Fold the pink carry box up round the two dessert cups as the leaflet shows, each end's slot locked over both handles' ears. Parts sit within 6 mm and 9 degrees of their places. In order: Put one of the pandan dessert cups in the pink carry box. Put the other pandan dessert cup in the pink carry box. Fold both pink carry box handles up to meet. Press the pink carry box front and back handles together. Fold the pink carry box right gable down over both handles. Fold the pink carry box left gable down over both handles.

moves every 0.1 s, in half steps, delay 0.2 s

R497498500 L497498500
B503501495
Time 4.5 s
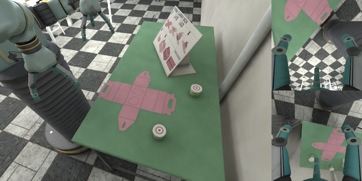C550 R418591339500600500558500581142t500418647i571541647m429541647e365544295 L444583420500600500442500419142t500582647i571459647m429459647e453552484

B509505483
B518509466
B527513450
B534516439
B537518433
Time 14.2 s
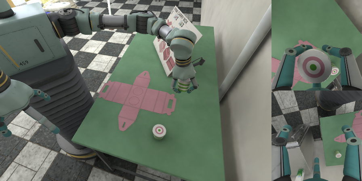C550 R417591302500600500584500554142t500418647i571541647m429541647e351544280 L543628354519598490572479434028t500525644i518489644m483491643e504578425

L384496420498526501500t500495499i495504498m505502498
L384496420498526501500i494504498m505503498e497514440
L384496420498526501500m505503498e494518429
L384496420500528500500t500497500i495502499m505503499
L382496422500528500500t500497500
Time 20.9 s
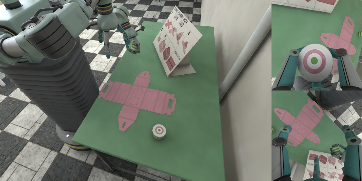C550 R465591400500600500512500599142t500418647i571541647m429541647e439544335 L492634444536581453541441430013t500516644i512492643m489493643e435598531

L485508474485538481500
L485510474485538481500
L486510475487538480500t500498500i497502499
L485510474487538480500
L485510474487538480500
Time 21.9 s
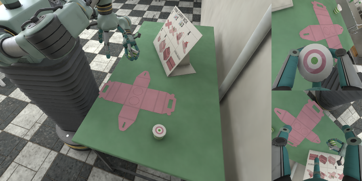C550 R465591400500600500512500599142t500418647i571541647m429541647e439544335 L486638434521560423485424437013t500517645i512492644m489493643e428607533

L487518477489530483500
L488524481492526486500
L491530484491520489500
L494538492495512494500
L495542494498506497500
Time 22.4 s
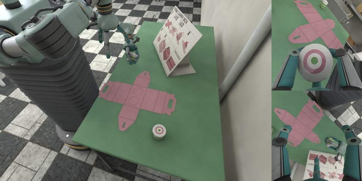C550 R465591399500600500512500599142t500418647i571541647m429541647e439544335 L484642429509551415462423449013t500516645i512492644m489493643e428612530

L498530497
hold
L497502500502500499500i496501499
hold
hold
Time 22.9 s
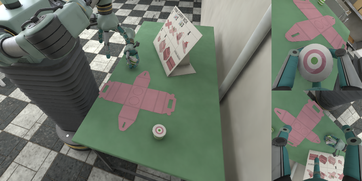C550 R465591400500600500512500599142t500418647i571541647m429541647e439544335 L483649428507549413458422453013t500516645i512492644m489493643e427616527

L499496498
L499498498
L499504498
L499508498
L496510498
L496508498
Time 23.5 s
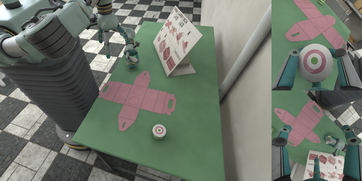C550 R465591400500600500512500599142t500418647i571541647m429541647e439544335 L484650428507550414458423452013t500516645i512492644m489493643e427617527

L496506498
L499504498
L499502498
L499502498
L496502498
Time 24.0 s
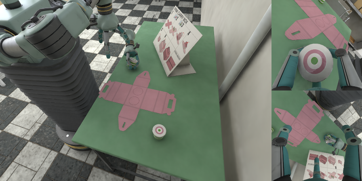C550 R465591400500600500512500599142t500418647i571541647m429541647e439544335 L483652428507550414458423452013t500516645i512492644m489493643e427618526

hold
L497500500
L497500500i497502498
L497502500m505503497
L499502498
L499496498
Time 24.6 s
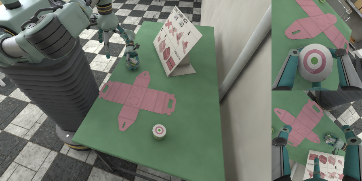C550 R465591400500600500512500599142t500418647i571541647m429541647e439544335 L483653428507550414458423452012t500516645i512493644m490494643e427618526

Lt500497498m505501498
hold
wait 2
Lt500498499
Lm504501498
L496498498497498502500t500499500i499500500m502500499
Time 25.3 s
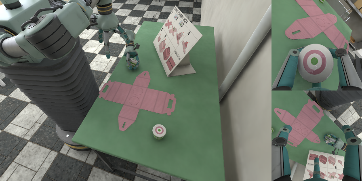C550 R465591400500600500512500599142t500418647i571541647m429541647e439544335 L483653428507550414458423452012t500516644i512493643m490494643e427618526

L493496498495496506500t500501500i501500500m499500500
L490496497492496509500t500502500i502499500m498499500
L490496497492494509500t500503500i503499500m497498500
L490498497492494509500t500504500i503498500m497498500
L489498499491494512500t500502500i503498500m497498500
L489498499490494510500t500501500
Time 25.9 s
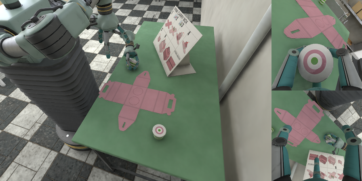C550 R465591400500600500512500599142t500418647i571541647m429541647e439544335 L482653428507546412464419455017t500519645i514492644m488493643e425620526

L490498497490494510500m497497501
L490498497490496507500
L492496496489498506500m497497501
L493498498
Lm497498502
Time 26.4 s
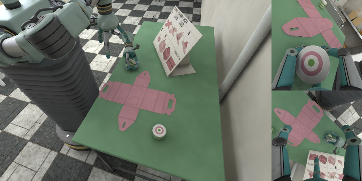C550 R465591400500600500512500599142t500418647i571541647m429541647e439544335 L481653428507540409472413459022t500521645i517490644m486492642e422622527

L496498498
Lm498498501
hold
hold
L496498498507502492500i500501500
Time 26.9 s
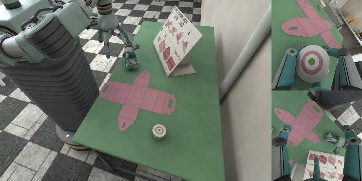C550 R465591400500600500512500599142t500418647i571541647m429541647e439544335 L481652428507538408473412462023t500521645i517490644m485492643e422623527

L496498498513506487500
L496498498517508482500i499501500m499497501
L496496498518508484500
L496496498513506487500
Lm499495501
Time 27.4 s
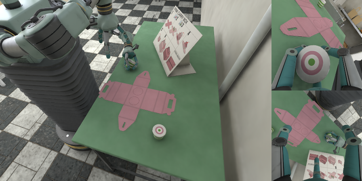C550 R465591399500600500512500599142t500418647i571541647m429541647e439544335 L480652428507543410467416458022t500521645i517490644m485493643e423621527

hold
L498498501m499495501
Lm500494501
hold
L497496500499500498500t500509501i509494502m489488503
L495494496496502495500t500511501i513492502m484485503
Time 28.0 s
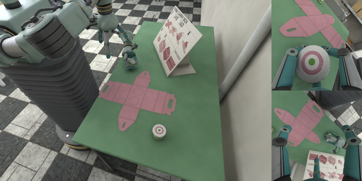C550 R465591399500600500512500599142t500418647i571541647m429541647e439544335 L480652428507548412462420454022t500521645i517490644m485493643e425619528

L492494496495504494500t500510501i515492502m481483503
L489496496495504494500t500505501i512494502m481484503
L488500494495502496500m481484503
L487502493496500501500i504498501m480485503
L487504493t500501500i497502500m480486502
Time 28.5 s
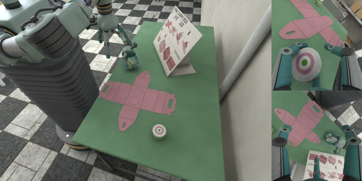C550 R465591399500600500512500599142t500418647i571541647m429541647e439544335 L480650427507545411458420456049t500533646i533481647m477486645e424619528

Li495503500m481486502
Li495503499m482487501
Lm482487501
Lm482488501
hold
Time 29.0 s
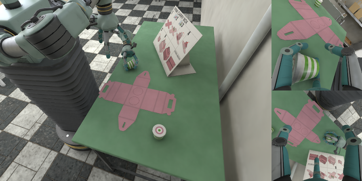C550 R465591399500600500512500599142t500418647i571541647m429541647e439544335 L479650426507544411459420457052t500534646i530483647m472483646e424619528

hold
Lm483488502
hold
hold
Lm485488501
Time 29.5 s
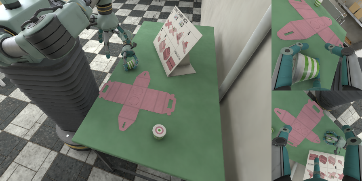C550 R465591400500600500512500599142t500418647i571541647m429541647e439544335 L479649426507544411459420457053t500534646i530483646m469483647e424619528

L493508498t500507500i505497500m479484499
L496500498t500515500i512493500m471479497
L499494498500500500500m469478496
L499490498m471478495
L499490498m476480494
L499484498499500498500m480481495
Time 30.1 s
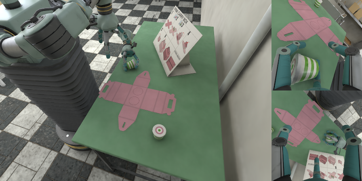C550 R465591399500600500512500599142t500418647i571541647m429541647e439544335 L479648426506544411459420457078t500547646i540477646m457478647e425618528

L498472497m484483496
L498452497m488486498
L499436498501500502500m494491499
L498434501505498506500m505501501
L498444504511498511500m515512503
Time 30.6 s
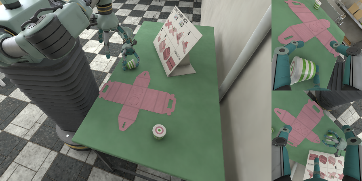C550 R465592400500600500512500599142t500418647i571541647m429541647e439544335 L480642426507544411459420457096t500549646i541476646m439461643e426615529

L498460507516496518500m516514503
L500472510520496523500m512511502
L501484512525494529500
L501494514527492532500
L501498514528492534500
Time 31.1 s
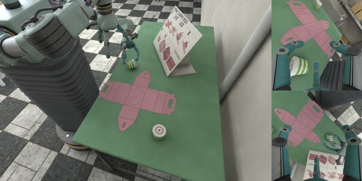C550 R465591400500600500512500599142t500418647i571541647m429541647e439544335 L480633428503553416469420448083t500549646i541476646m456474647e432606530

L501500517528492534500m501501500
L499500516528494534500
L501500517530494535500
L501502514530494535500
L502502516530492535500
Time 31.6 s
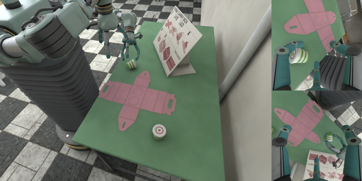C550 R465591400500600500512500599142t500418647i571541647m429541647e439544335 L480634432492569428492428431081t500549646i541476646m457475647e439598526

L501502514530492532500
L501502514530492532500
L501502514530494532500
L501502514530494535500
L502502516530492535500
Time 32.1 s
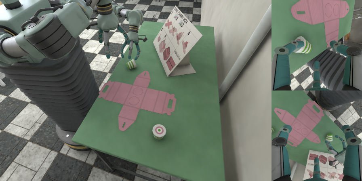C550 R465591400500600500512500599142t500418647i571541647m429541647e439544335 L480635435478579442511443419081t500549646i541476646m458476647e445592521

L502502516528492534500
L501504517530492532500
L499504516528494534500
L501502517530494535500
L502502516530492535500
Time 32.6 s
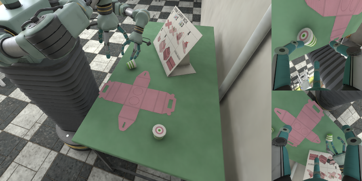C550 R465591399500600500512500599142t500418647i571541647m429541647e439544335 L481637439460581458527467410081t500549646i541476646m458476647e451586511

L502504516530492532500
L501502514528494529500
L499500508517496519500
hold
L496498501
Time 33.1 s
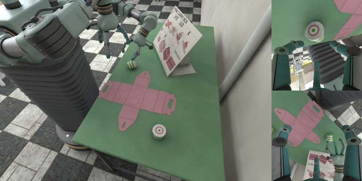C550 R465591399500600500512500599142t500418647i571541647m429541647e439544335 L481638444440576473537497407081t500549646i541476646m458476647e458581496

hold
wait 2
L496498498
hold
L493498498
hold
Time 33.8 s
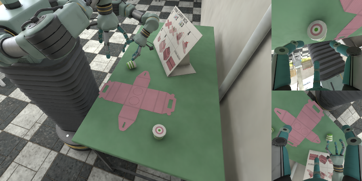C550 R465591399500600500512500599142t500418647i571541647m429541647e439544335 L481638444439575474538499408081t500549646i541476646m458476647e458581496

hold
L496498501
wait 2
Lt500505500i497501500m503502500
Lt500509500i497501501m504502501
Lt500509500i497502501
Lt500507500i497502501m504502501
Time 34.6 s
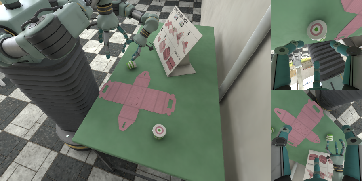C550 R465591399500600500512500599142t500418647i571541647m429541647e439544335 L481638444439575474538499407081t500550646i541476646m458476647e458581496

Lt500505500i496502501m504503500
Lt500504500i496502500m505503500
Lt500504500i496503500m505503500
Lt500503500i496503500m505502500
Lt500503500i496502500m505502500
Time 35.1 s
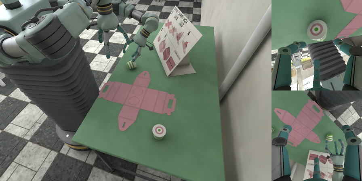C550 R465591399500600500512500599142t500418647i571541647m429541647e439544335 L481638444439575474538499407079t500562646i535479648m465480648e458581496

Lt500503500i496502500m504503500
Li496502500m504503500
Lt500502500i496502500m504503500
Lt500502500i496502499m505502499
Li496503499m505503499
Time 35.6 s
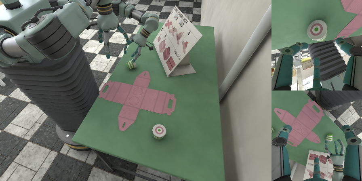C550 R465591399500600500512500599142t500418647i571541647m429541647e439544335 L481638444439575474538499407073t500566647i530483647m472484648e458581496

Li496502500m505503499
Li497502500
Li496502500
hold
hold
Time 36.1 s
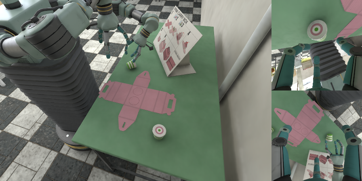C550 R465591399500600500512500599142t500418647i571541647m429541647e439544335 L481638444439575474538499407065t500568647i524486647m478487647e458581496

hold
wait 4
L493508498502502496500
L490520497502504493500
L490532497502504493500
L494540499502502496500
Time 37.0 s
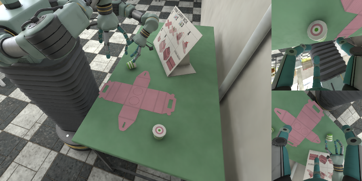C550 R465591399500600500512500599142t500418647i571541647m429541647e439544335 L481639444439576475537499407062t500568647i522487647m478488647e458581496

L496542498
L496540498
L496534498
L498528497
L498522497
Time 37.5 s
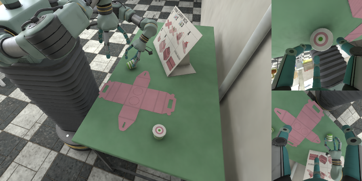C550 R465592399500600500512500599142t500418647i571541647m429541647e439544335 L480648444441577477536500407062t500568647i522487647m478488647e457586495

L499514496
L498506497
hold
hold
hold
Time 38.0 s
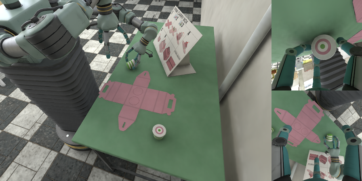C550 R465591399500600500512500599142t500418647i571541647m429541647e439544335 L480652443441577477536500407062t500568647i522487647m478488647e457588494

hold
hold
L497496500
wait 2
Lt500489502i497502501m503502501
hold
Lt500490501
Lt500495499i497502500m503501500
Lt500496499m503501500
Lt500496499i497502500m503502500
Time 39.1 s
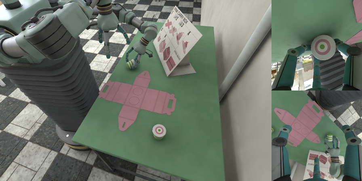C550 R465591399500600500512500599142t500418647i571541647m429541647e439544335 L481652444441577477536500407051t500557648i519489648m481489648e457588494

Lt500495499m503502500
Lt500494499i497502500m503502500
Lt500493499i498503500m503502500
Lt500492499i498504500m503502500
Lt500491499i498505499
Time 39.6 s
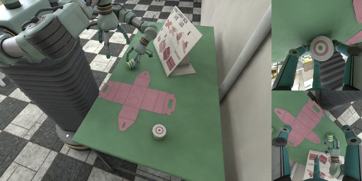C550 R465591399500600500512500599142t500418647i571541647m429541647e439544335 L481652444441577477536500407045t500552647i518488649m485491648e457588494

Lt500491499m502503500
hold
hold
R519516463500506497500t500508500i493496500m507496500 L496480498
R541534426501512494500t500512500i490494500m510494500 L496464495500502497500
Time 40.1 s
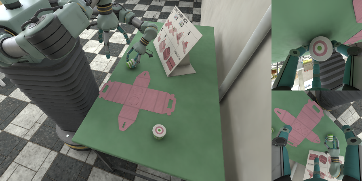C550 R465591399500600500512500599142t500418647i571541647m429541647e439544335 L481652444441577477536500407044t500550646i518488650m486490649e457588494

R558548395500518493500t500511500i490495500m509495500 L499454488497508492500
R562552387500518493500t500508499i491495499m509495499 L500458477495512486500
R563552389498520491500t500506500i491495500m509495500 L501466469493518480500
R562552390498520491500t500505500i491495500m509495500 L503472465492522476500
R563550391498520491500t500506500i496497500m504498500 L504478459490526470500
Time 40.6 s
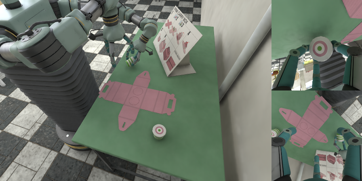C550 R475600383503600500522499598116t500433647i557533647m443533647e435550322 L481646441444580478532496405044t500550646i518488650m486490649e458584495

R564550390498518491500t500507500i497498500m504498500 L506482455490528467500
R564552390498518491500t500499500i496497500m504497500 L506484452489528466500
R563552389500518490500t500509501i482489499m518489499 L506484452489528466500
R563552391500520490500t500503500i499500500m501500500 L508486454489528466500
R563550391500520490500t500509500i494497500m506497500 L508486454489528466500
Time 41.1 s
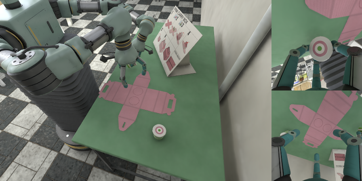C550 R489611359509600498535498594099t500439647i548528647m452528647e431558312 L483642432459589481510484402044t500550646i518488650m486490649e458580494

R564550393498518491500t500499499i508505500m492505500 L508486454489530466500
R563550391498518491500 L508488454489530466500
R563552391498518491500 L508488454489530466500
R563552391498520491500 L508490454489530466500
R564552393498520491500 L508492454487530467500
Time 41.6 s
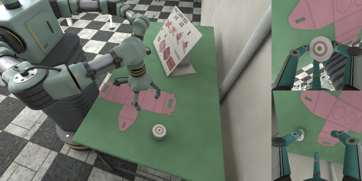C550 R503623335515599497548496588095t500444647i547527647m452528647e429566309 L486640422478596481484477404044t500550646i518488650m486490649e459579492

R559546399498518491500 L508494454487530467500
R540532431498512491500 L507498457489528466500
R519514465 L507500457489528466500e500518490
L507502457489528466500
L507502457489530466500
